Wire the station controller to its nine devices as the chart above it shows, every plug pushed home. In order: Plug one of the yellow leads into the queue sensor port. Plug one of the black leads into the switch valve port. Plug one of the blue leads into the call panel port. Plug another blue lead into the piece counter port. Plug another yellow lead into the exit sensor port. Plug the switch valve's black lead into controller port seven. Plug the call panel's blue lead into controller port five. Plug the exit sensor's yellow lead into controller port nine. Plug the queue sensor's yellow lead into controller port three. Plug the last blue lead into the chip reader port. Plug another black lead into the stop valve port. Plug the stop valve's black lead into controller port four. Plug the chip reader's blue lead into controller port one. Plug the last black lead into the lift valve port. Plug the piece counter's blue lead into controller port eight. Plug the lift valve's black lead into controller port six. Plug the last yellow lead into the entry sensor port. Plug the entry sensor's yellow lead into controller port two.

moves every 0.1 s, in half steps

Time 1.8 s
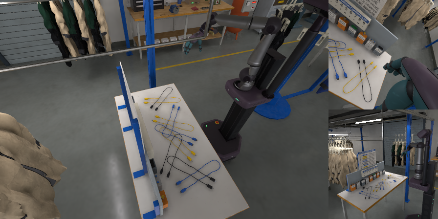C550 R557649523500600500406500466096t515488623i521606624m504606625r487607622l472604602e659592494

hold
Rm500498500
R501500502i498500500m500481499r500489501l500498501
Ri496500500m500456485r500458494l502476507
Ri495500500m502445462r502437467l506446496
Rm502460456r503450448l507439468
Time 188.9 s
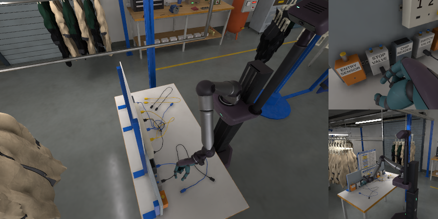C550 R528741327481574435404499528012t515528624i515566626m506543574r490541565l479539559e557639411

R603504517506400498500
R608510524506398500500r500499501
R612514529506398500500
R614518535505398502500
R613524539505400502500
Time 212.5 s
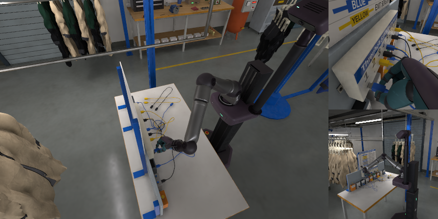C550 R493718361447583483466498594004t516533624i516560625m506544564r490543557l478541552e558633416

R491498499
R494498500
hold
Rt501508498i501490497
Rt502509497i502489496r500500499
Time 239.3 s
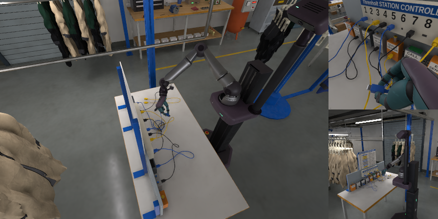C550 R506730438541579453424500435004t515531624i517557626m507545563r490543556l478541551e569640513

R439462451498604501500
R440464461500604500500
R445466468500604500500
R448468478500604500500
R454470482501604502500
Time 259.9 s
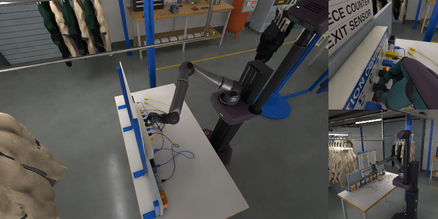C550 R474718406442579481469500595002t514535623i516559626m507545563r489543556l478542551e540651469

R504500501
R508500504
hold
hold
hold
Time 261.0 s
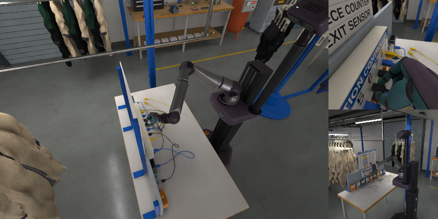C550 R474718407442579480468500595006t515532624i516561626m507545563r489543556l478542551e540650470

R523456536i499506499m500497504r500500504l501498505e517476538
R519446574t500498501i499503500m500499507r500499504l500499503
R506450610m500500504l501498503
R490468637500504500500i500499500m500500503r501497504l501498503
R480488651500508500500m500500502e550484601
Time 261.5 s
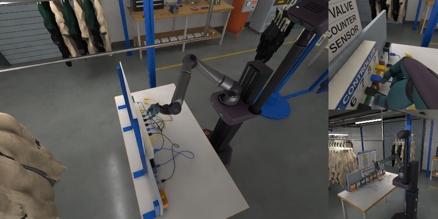C550 R476710418442579480468500595013t515527624i515567626m507543569r490542561l478539555e547643484

R477510654500514500500r500498503l500500502e545498594
R480524655500516500500m500500502r500500502l500500501e542508585
R483538654500518500500m500500502l500500501e539514577
R487546653500518500500m499500502r500501501l500500501e540516573
R495554650500520500500m499500502r500501501e538520567
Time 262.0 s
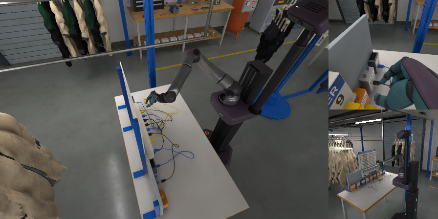C550 R472714451440579486479501598012t515528624i515566625m507543572r490540565l479538558e555644501

R500560648500520500500l500501501e537526563
R506564646501520502500m500501502e535530560
R510570645501520502500e535532558
R515574641500520500500e531538553
R516578638500520500500e530540551
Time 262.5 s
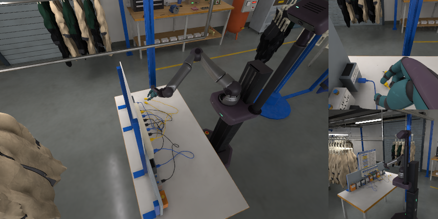C550 R472727481438579495492501600012t515528624i515566625m506543574r490540566l478539559e562650513

R519582635500520500500e529544547
R518584631502522499500e525548542
R516584619500520500500
R510580602500520500500
R501572578500516500500
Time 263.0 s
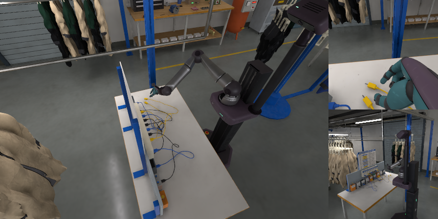C550 R475744506439579503506501600012t515528624i515566625m506543574r490540566l478539559e567659521

R496560554502512499500
R494538532
R496520514500504500500
hold
R503500501
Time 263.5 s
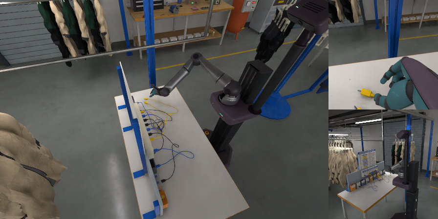C550 R473752513439579506511500599012t515528624i515566625m506543574r490540566l478539559e566664521

hold
hold
hold
hold
R503498497
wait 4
R491508499t500497500i500503500
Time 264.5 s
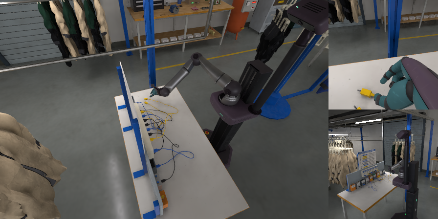C550 R474752513439579506511501599012t515528624i515566625m506543574r490540566l478539559e566664521

R481520500
R469530502i500502500
R465536504501502502500
R463538502e473544482
R466540501e475546483
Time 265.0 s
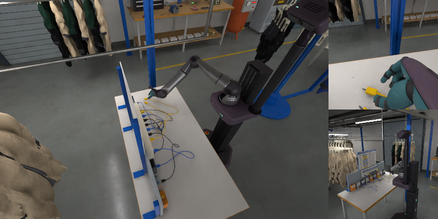C550 R468758514439579507512501599016t515525625i515569625m506544574r490540566l478539559e562670519

R471538502
R477536502
R485530501
R492520501
R498512501
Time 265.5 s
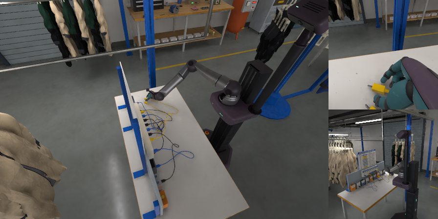C550 R463765514439579507512501599016t515525625i515569625m506544574r490540566l478539559e558677516

hold
hold
hold
Rt500506500i500495500
hold
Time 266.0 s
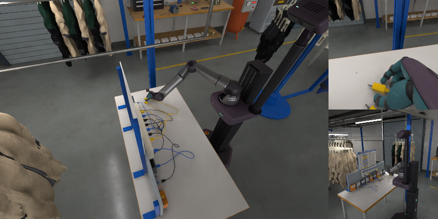C550 R463766514439579507512501599012t515527625i515567625m506544574r490540566l478539559e558677516

Rt500506500i500495500
Rt500505500i500495500
Rt500505500i500495500
Rt500505500i501495500
Rt500501499i500498499
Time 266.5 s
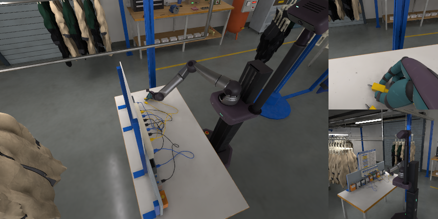C550 R463766514439579507512501599004t515533625i516561626m506544574r490540566l478539559e558677516

Rt500507498i501493498m500500499r500500499l501500499
Rt501513495i502487495m500500497r500500497l501500497
Rt501512497i502489497
Rt501507498i501494498m500500497r500500497l501500497
Rm500500497r500500497l500500498
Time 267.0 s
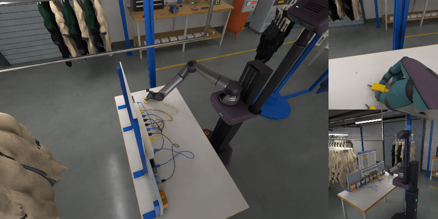C550 R463766514439579507512501599003t515534624i516560625m506544571r490540562l479539556e558677516

Rm500500497l500500498
Rm500500497r500500497l500500498
hold
R502496499m500500497r499501498l500501498
R506492498
R523472492500498500500
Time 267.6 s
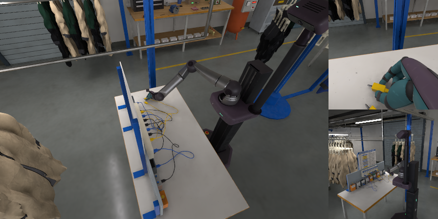C550 R463766514439579507512501599003t515534624i516561625m506544566r490541558l479540553e558677516

R543446485500494500500m500501498r500501499l500501499
R569418472500490500500e548426536
R590400454501486502500e562410540
R604396434501484502500t501508498i501492498r500501499e561406530
R609400416501484502500t501510497i502490497m500500499e558406522
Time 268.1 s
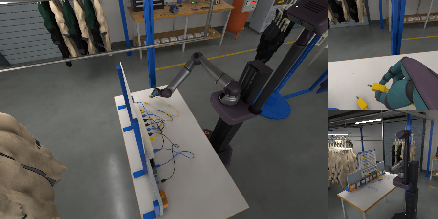C550 R475751508438578503506501600004t515534624i516561625m506545564r490542557l478541552e567663522

R610408403501484502500t501511496i502489496r500501499e548416511
R609414393501484502500t501513496i502487496m500500499l500501499e536426500
R606420383499484504500t502514495i502486495e521438488
R602424378499484504500t502515495i502485495m500500499r500500499e511442482
R597426371499486504500e495452472
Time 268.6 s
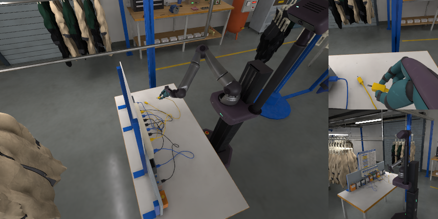C550 R498733484436577496494500600003t516535624i516560625m506545563r490543556l478542551e573649522

R592426369499486504500e483456464
R586428364499486504500e469462454
R583430361499486504500e457466443
R577432357499484504500e444472430
R572434354499484504500e439456405
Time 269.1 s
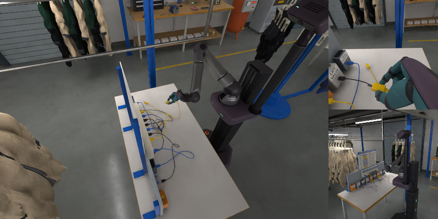C550 R514719457434575489484500599003t515534624i516560625m507545563r490543556l478542551e568641513

R569436349499484504500e447422370
R566440348498486505500e456410348
R562444343498486505500e470408333
R560448342498488505500e484414326
R556454339498488505500e494428322
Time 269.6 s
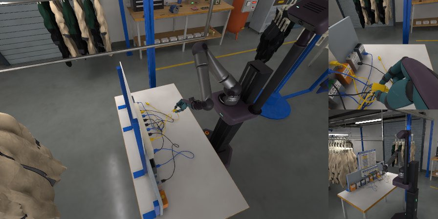C550 R524709431433572483476500597003t515534624i516560625m507545563r490543556l478542551e559625485

R555458335499490504500e506438322
R553464336499490503500e518450326
R553470336499492503500t502513496i502487495e527462332
R553474340497492503500t501508498i501492497e527478345
R553480346497492503500t501506498i500494498e534486355
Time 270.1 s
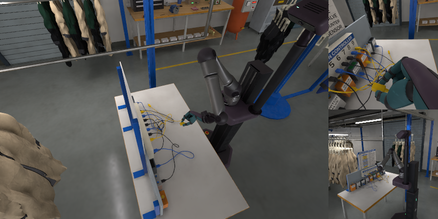C550 R535702395432570479470500595003t515534624i516560625m507545563r490543556l478542551e561616450

R549484360499492503500m500500501r500500501l501499501e528498374
R546488376498494501500e531502388
R542490390e531506400
R541494399e536506409
R541494405e540508412
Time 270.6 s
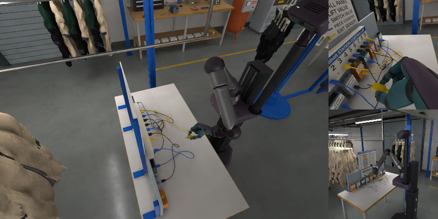C550 R543700371432570476467500594004t516534624i515561625m507545563r490543557l479541552e567616428

R542496407e535516416
R543496409500498500500e540516419
R543498411e542518420
R541498416498498501500e550514425
R539500423e547516433
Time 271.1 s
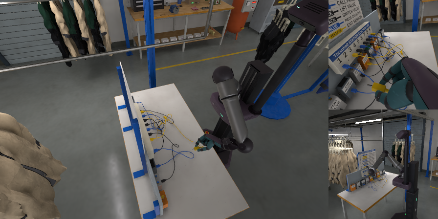C550 R551700352432570476467500594004t516534624i515561625m507545563r490543557l479541552e575619412

R533500431e539520440
R530500441e536518450
R525498451e534514457
R523498462e532510464
R515498476
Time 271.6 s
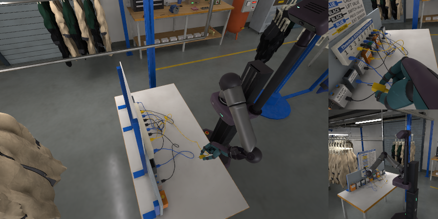C550 R556700342432570476466500594004t515534624i515561625m507545563r490543557l479541552e582622402

R509498489
hold
hold
hold
hold
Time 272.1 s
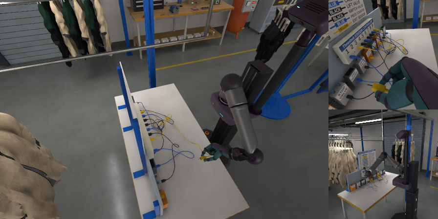C550 R557700340432569475466501594004t516534624i515561625m507545563r490543557l479541552e584622401

hold
R501498504
R500498506
hold
hold
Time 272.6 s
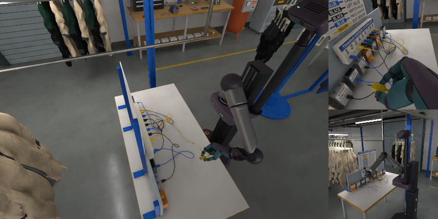C550 R557700340432569475466501594004t516534624i515561625m507545563r490543557l479541552e584622401

hold
hold
hold
hold
hold
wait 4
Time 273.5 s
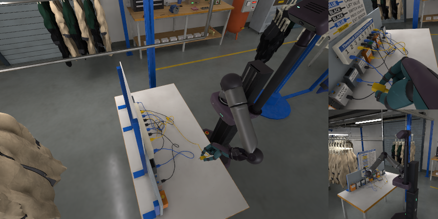C550 R557700340432569475466501594004t516534624i515561625m507545563r490543557l479541552e584622401

hold
hold
hold
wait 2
R504496501
R526484491500496500500
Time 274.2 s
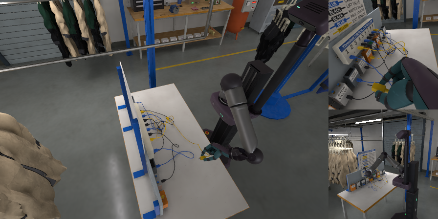C550 R557700340432569475466501594004t516534624i515561625m507545563r490543557l479541552e584622401

R555470477500492500500
R587452459500486500500e562484483
R609440448500482500500e586478479
R617436441500480500500e594478478
R613438440500480500500e591486477
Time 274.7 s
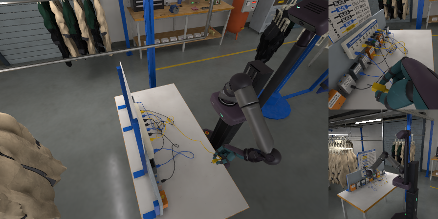C550 R572691332435570469458500591004t516534624i515561625m507545563r490543557l479541552e595619398

R599446445500484500500e583494478
R586452449500486500500e570502476
R573460454500490500500t501506499i501493498m500500501e562506478
R562466459500490500500e557508480
R550472466e547508482
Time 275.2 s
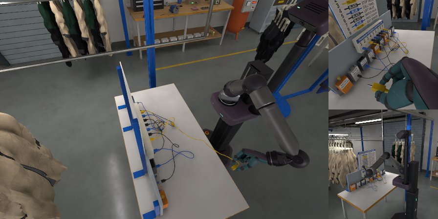C550 R588683322438570464450500587004t515534624i516561625m507545564r490543557l479541552e609618394

R540478474498494501500e535510486
R526486485e519508489
hold
hold
hold
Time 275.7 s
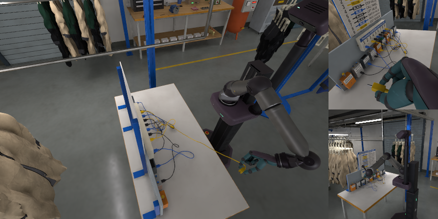C550 R594680317439569462448500585004t515534624i516561625m507545564r490543557l479541552e613619393

hold
hold
hold
hold
hold
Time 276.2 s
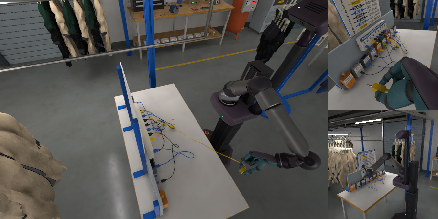C550 R594680317439569462447500585004t515534624i516561625m507545564r490543557l479541552e613619392

hold
hold
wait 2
R503472520499500503500
R506442540498500505500e521458542
R508406567494500508500e525434572
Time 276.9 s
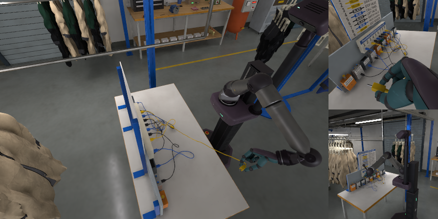C550 R595675320438568461447500585004t515534624i516561625m507545564r490543557l479541552e613617395

R509382588493500511500
R502372603493500511500t502507498i501492498
R493372615493502511500t502508497i501491497
R481376623495502510500t502510497i502489497m500500499r499500499
R475382629495502510500t502511497i502487496l500501499
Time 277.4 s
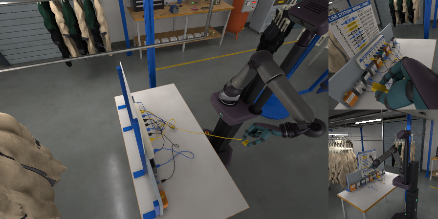C550 R594653338434562458447501585003t516534624i516560625m507545564r490543557l479541552e616601417

R468386634495502510500t502513496i502486495r500501499
R468388634495500510500t502515495i502485494
R474388627493502511500
R487390615493502511500
R510402579493502511500
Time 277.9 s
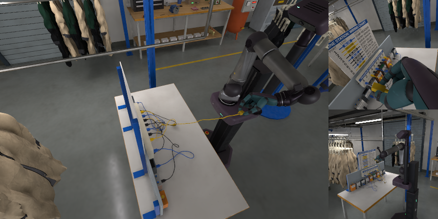C550 R589630363430556456447501585003t516534624i516560625m507545563r490543556l478542551e619593447

R529418541495502510500
R536442511496500508500
R529464498498500505500
R521480495
R517486494497500503500e510500486
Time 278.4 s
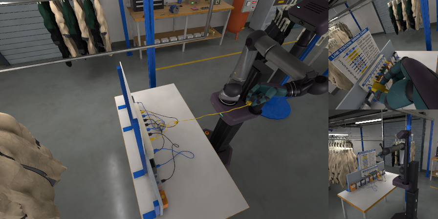C550 R594619367427551455447500585003t516534624i516560625m507545563r490543556l478542551e620592450

R513488495e514500491
hold
hold
Rt502512496i502488496
Rt501507498i501493498m500500499
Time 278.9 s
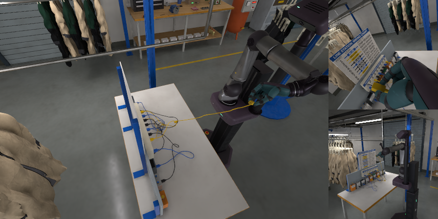C550 R596618366426550454447500585003t516534624i516560625m507545563r490543556l478542551e622592449

Rt501506498i501494498m499500500
Rm500500501r500499501l500499501
hold
Rt501506499
hold
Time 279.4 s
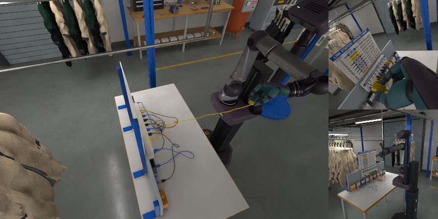C550 R596618366426550454447500585004t516533624i516560625m507545564r490542557l478541552e622592449

R496498506500502500500
R476496521498508505500
R447492544494516508500
R415488567493524515500
R391486588491530518500
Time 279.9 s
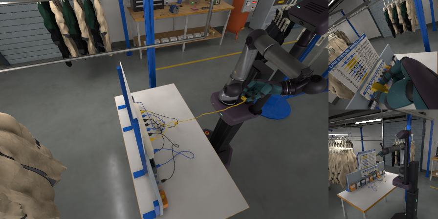C550 R587616372420545459455500589004t516533624i516560625m507545564r490542557l478541552e621592453

R381484603491534522500
R378480612491538522500
R384478618491538524500t501508498i501492498
R391474626493540523500t501510497i501490497r499501499
R401472636494538525500t502511497i502489497m500500499
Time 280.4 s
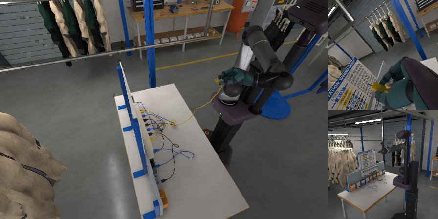C550 R564612395407529479478500598003t516534624i516560625m507545564r490543557l478541552e621593465

R410468643496538525500t502513496i502487496l500501499e510510564
R420466648498536524500t502514495i503486495
R427464650498536524500t501515495i502485495
R430464651500536523500e541516551
R431462651500536523500e560514532
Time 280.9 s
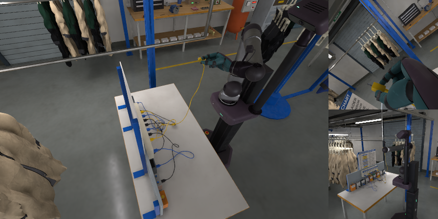C550 R547604425401513502503500600003t516534624i516560625m507545563r489543556l478542551e625595478

R429462645502534523500e570510507
R425462638503534522500e559504488
R411462628503530520500
R398462622504528518500
R385464603504526518500
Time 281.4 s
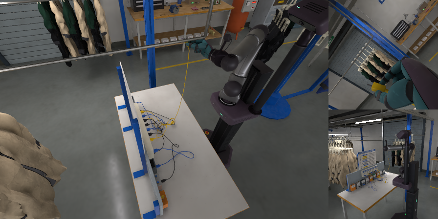C550 R531596452403499524524500597003t516534624i516560625m507545563r489543556l478542551e635596476

R382466581505524515500
R390468544505520513500
R404472510503514509500
R424476482
R441482463
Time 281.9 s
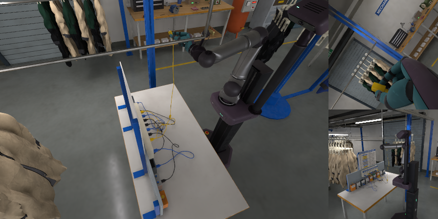C550 R511590458406492534534500594003t516534624i516560625m507545563r489543556l478542551e625593460

R457484456t501512496i502487495
R467486454t501508498i501491497r500500499
R474488456t501505498i501494498
R478492461m500500501r500500501l501499501
R483494468t501506498
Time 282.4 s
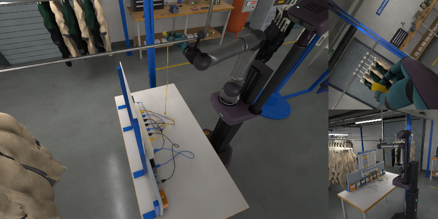C550 R505588449407492535535500594004t516533624i516560625m507545563r490543556l478542551e618592452

R486494473
R493494481
hold
hold
hold
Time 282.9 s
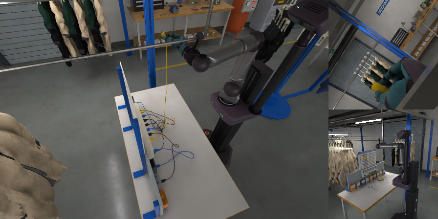C550 R503587445406492534535500594004t516533624i516560625m507545563r490543557l478541552e615593449

hold
hold
R501500504
hold
hold
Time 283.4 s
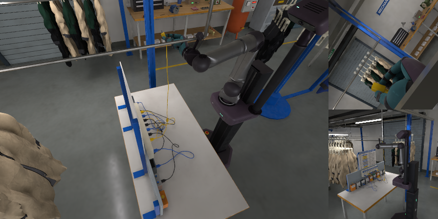C550 R503588445406491534534500594004t516533624i516560625m507545563r490543557l478541552e615593449

hold
hold
hold
hold
hold
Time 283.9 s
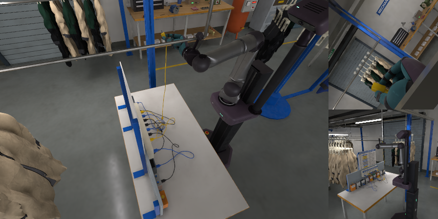C550 R503588446406491534534500594004t516533624i516560625m507545563r490543557l478541552e615593449

hold
hold
hold
hold
hold
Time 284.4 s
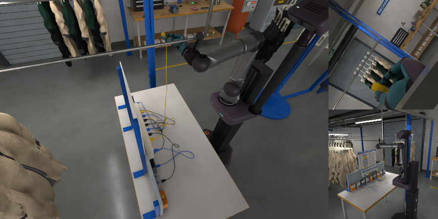C550 R503588446406491534534500594004t516533624i516560625m507545563r490543557l478541552e615593449

hold
hold
hold
hold
hold
